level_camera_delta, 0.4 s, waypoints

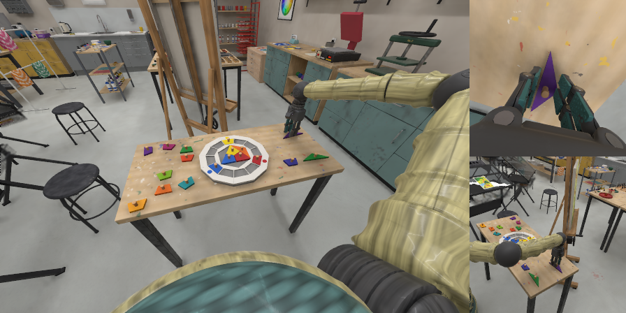R 326 515 767, 1 100 1, -39 0 92, 36. Base. Head -21 43. Camera 1350, 0 68 73, 100 0 0

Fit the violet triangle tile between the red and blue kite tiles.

R500500499500500500464 B500500500 E501500
